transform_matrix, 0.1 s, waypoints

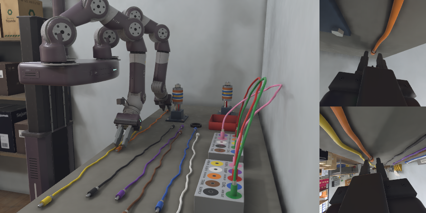R 263 -137 908, -3 -75 -67, 100 -3 -1, 22. L 274 528 908, 2 75 -67, -100 3 0, 27. Base. Camera 678 -1088 1257, -26 94 -20, 96 27 0
right matrix: 0.013 1.000 -0.027 0.263 0.665 -0.029 -0.746 -0.137 -0.747 -0.008 -0.665 0.908; gripper: 0.022
left matrix: -0.018 -1.000 0.022 0.274 -0.666 0.028 0.745 0.528 -0.746 -0.001 -0.666 0.908; gripper: 0.027
base: 0.000 0.000 0.000

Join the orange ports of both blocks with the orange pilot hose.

right matrix: 0.024 0.999 -0.026 0.266 0.666 -0.035 -0.745 -0.137 -0.745 0.001 -0.667 0.906
left matrix: -0.011 -1.000 0.017 0.273 -0.673 0.020 0.740 0.528 -0.740 -0.004 -0.673 0.906
